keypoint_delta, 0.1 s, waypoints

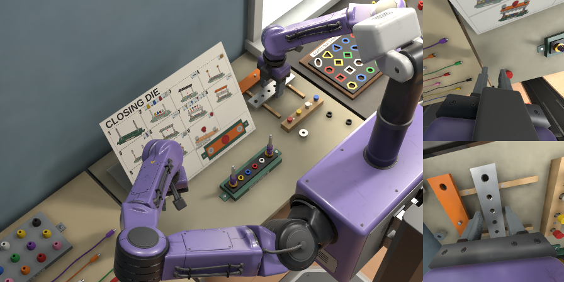R 155 1471 1254, 0 100 0, 69 0 -72, 50. L -138 1364 784, 0 100 0, 97 0 24, 26. Base. Camera 1496, -2 81 58, 100 2 0

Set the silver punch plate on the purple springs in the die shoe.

R499501500500499500500499500 L500500500500500500500500500 B500500500
